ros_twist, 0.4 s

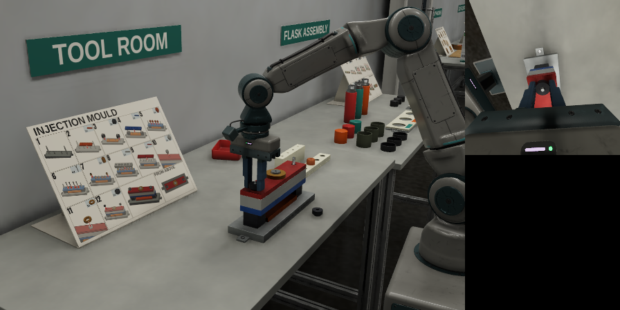R 501 150 126, 0 0 -100, 99 -16 0, 25. Base. Camera 48 1138 566, 44 -84 -32, -89 -46 0

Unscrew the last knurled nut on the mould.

twist: {linear: {x: -0.002, y: -0.002, z: 0.000}, angular: {x: 0.02, y: -0.01, z: 2.19}}
gripper: {position: 0.015}
cmd_vel: {linear: {x: 0.000, y: 0.000}, angular: {z: 0.000}}
